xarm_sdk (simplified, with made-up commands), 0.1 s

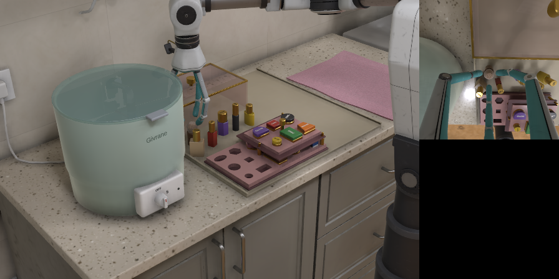R 617 27 88, 0 0 -100, -62 -78 0, 38, tips 0 -25 199, 22 13 199, -22 13 199. Base. Camera -387 1062 879, 58 -63 -51, -75 -66 -4
arm.set_servo_cartesian([616.8, 27.0, 88.3, 179.9, 0.0, -38.5])
arm.set_gripper_position(186)
arm.move_thumb(0.0, -25.4, 199.4)
arm.move_index(22.4, 12.6, 199.4)
arm.move_middle(-22.2, 12.6, 199.3)
base.move(0.0, 0.0, 0.0)

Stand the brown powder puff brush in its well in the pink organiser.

arm.set_servo_cartesian([616.8, 27.5, 71.4, 179.9, 0.0, -38.5])
arm.set_gripper_position(184)
arm.move_index(22.1, 12.9, 199.3)
arm.move_middle(-21.5, 12.6, 199.2)
